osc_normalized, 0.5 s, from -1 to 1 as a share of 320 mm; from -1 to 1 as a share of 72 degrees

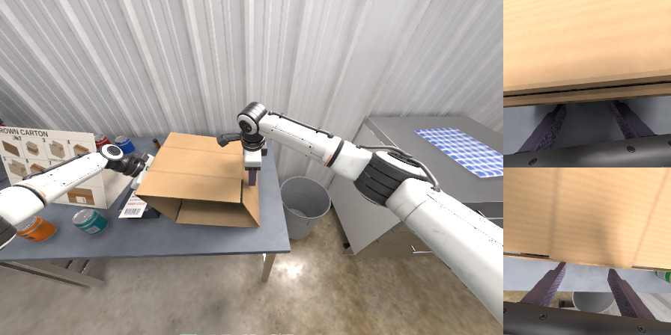R 577 -1 902, 21 1 -98, 98 3 21, 80. L 575 291 811, 14 -60 -79, -99 -10 -9, 80. Base. Head 0 46. Camera 151 1 1366, 70 0 -72, 0 -100 0

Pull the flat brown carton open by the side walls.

[0.005, -0.162, 0.038, 0.000, 0.000, 0.000, -0.25, 0.001, -0.060, 0.027, 0.272, -0.004, 0.005, -0.26, 0.000, 0.000, 0.000, 0.000, 0.000]
